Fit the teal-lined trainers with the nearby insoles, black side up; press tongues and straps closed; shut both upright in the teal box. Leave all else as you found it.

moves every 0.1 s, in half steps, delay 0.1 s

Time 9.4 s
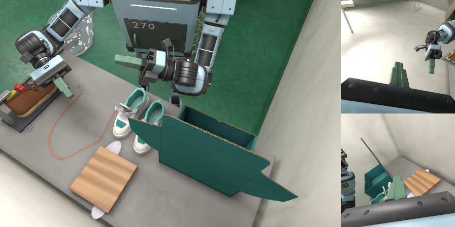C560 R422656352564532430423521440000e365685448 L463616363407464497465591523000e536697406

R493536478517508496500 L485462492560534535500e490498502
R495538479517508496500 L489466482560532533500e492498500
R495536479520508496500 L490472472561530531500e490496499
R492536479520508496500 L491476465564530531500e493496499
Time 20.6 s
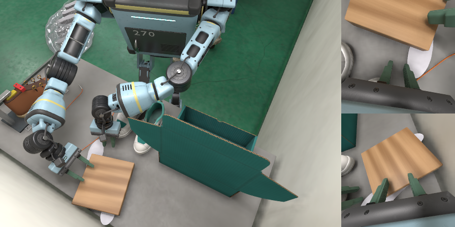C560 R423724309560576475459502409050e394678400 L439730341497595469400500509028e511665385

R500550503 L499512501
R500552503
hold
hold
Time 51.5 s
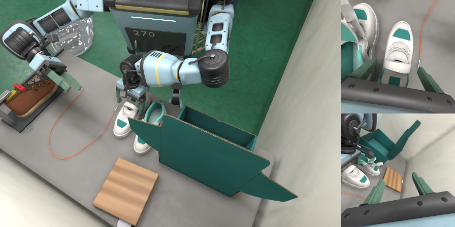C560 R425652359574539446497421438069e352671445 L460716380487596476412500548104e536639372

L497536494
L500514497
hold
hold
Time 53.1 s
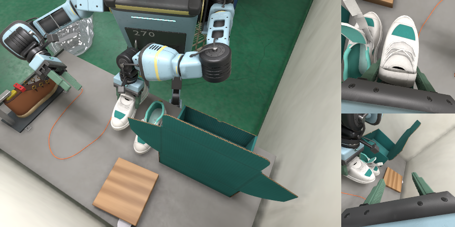C560 R424651359574539446497421438069e352671445 L460698379489596475408500540076e538626373

L525434487500472500500e516462506
L540460477500468500500e531476501
L552478469500466500500e541484499
L559492467500464500500e545494498
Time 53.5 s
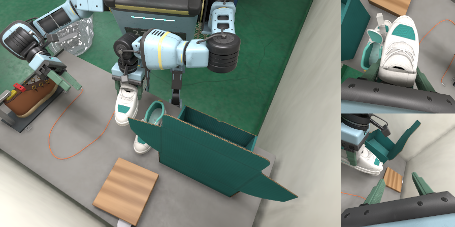C560 R424652359574539446497421438069e352672445 L466685375495596473402500518076e544620374

L563494466500464500500e547496499
L563498466501464499500e548494501
L563496466500464500500
L562496464500464500500
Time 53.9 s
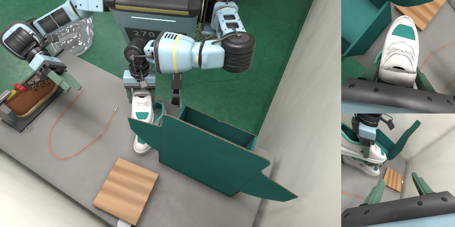C560 R424651358574539446497421438069e352672445 L478684369501596473400500494076e553619374

L562496464500464500500
L563498460499464499500
L563498457499464499500
L566498454500464500500e543496509
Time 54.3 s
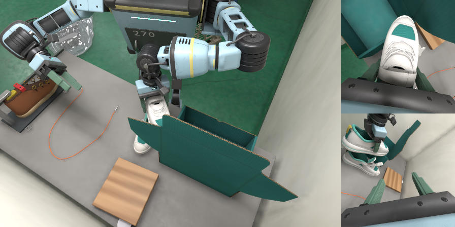C560 R424651359574539446497421438069e352672445 L492684361509596474406500467076e563619374

L566500452501464499500
L567500447500466500500
L568502443500466500500
L569502439500466500500
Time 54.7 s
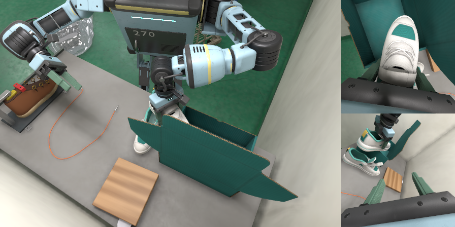C560 R424651359574539446497421438069e352672445 L508684348516596478420500440076e575621377

L569502433500466500500
L570504429499466499500e522506506
L572504427499466499500e513504504
L572504427500466500500
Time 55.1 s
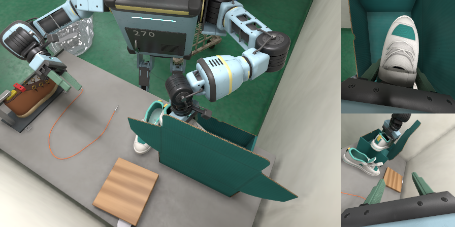C560 R425651359574539446497421438069e352671445 L524685333522596483439500421076e580623378

L570504429500466500500
L549504450499476499500
L519500479
hold
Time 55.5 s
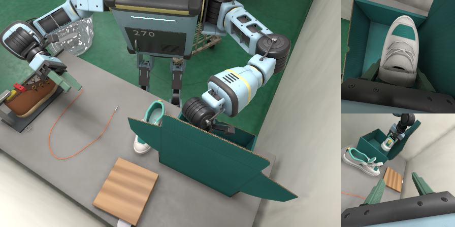C560 R425652358574539446497421438069e352671445 L536686321525596488456500410076e580625378

hold
L500498500
hold
L487502502
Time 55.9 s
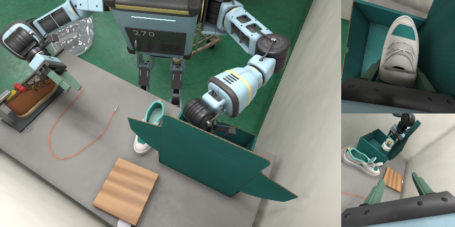C560 R424651359574539446497421438069e352671445 L536686321525596488456500410076e580625378

L449512508
L414522514500502500500e444508481
L400528518500504500500e430508479
L410534516e433514482
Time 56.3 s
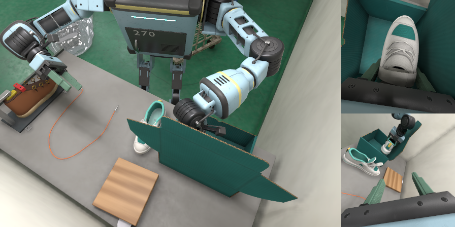C560 R425651359574539446497421438069e352671445 L524689323525596488455500411076e570627374

L440550510e454526488
L469574507e467538489
L493606502e476548491
L508628497
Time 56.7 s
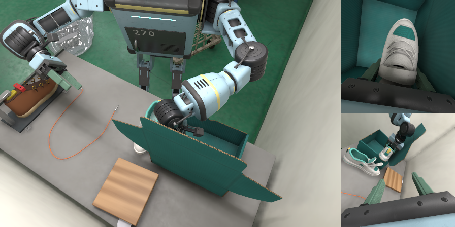C560 R425651360574539446497421439069e352671445 L510696325515599492454499411077e565632372

L520634493487500472490
R501502493 L498502493499500499500
L498502496
R500498497
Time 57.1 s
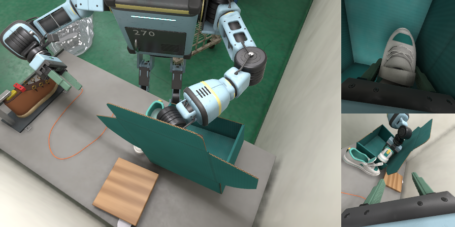C560 R425652358574539446497422438069e352672445 L509700325507600496454500411076e566635372

hold
hold
L506506497
L506504497
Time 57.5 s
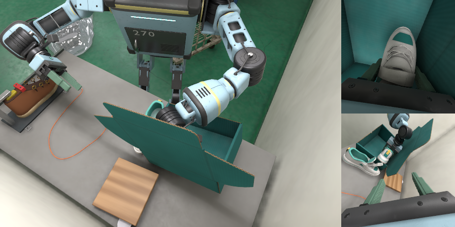C560 R424652359574539446497421438069e352672445 L508700325509599495454500411075e565634372

L506502497
L506502497
L510500495
L515498492
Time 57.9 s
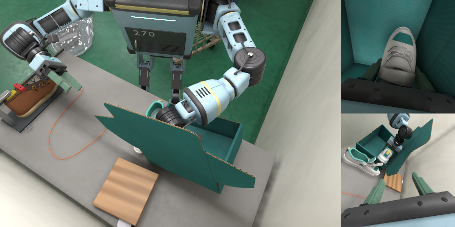C560 R424652359574539446497421438069e352672445 L509700325510599494454500411075e565634372

L519496491
L521496489
L523496486
L525496485
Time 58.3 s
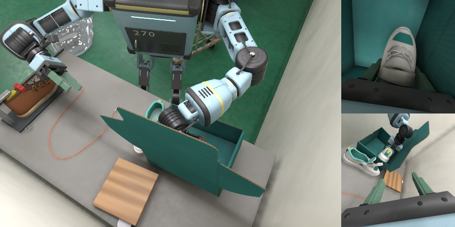C560 R425652358574539446497421438069e352672445 L512699323511599494453500411075e567634373

L525496487
L524490489
L524486489
L525482490e513490504
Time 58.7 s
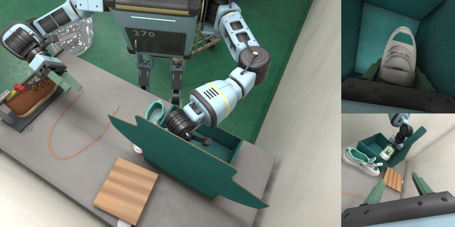C560 R424652358574539446497421438069e352672445 L517698320512599493454499411075e570633373

L528484490e514488505
L531486490e513488504
L528494490
L519496491
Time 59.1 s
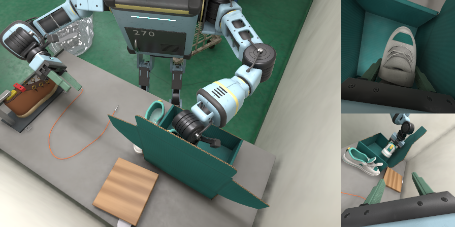C560 R424652358574539446497421438069e352671445 L524694318512599493454499411075e573631374

L510500495
hold
hold
L496520504495502487500
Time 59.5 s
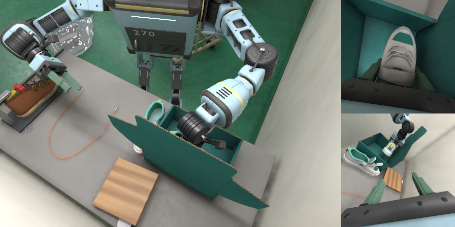C560 R424652358574539446497421438069e352671445 L525695317512599493454499411075e573631374

L492542506489504476500
L490554508486504474500
L493552505488504478500
L497554503491504483500
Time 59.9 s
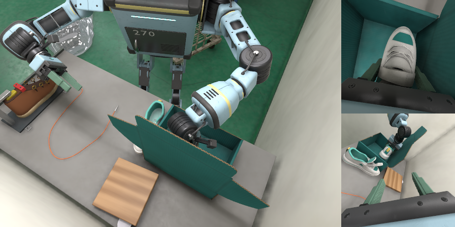C560 R424652358574539446497421438069e352671445 L524704318527595485451500413075e567634373

L501554501495502490500
L507550498e490524496
L512540492e496516499
L522524488500500500500
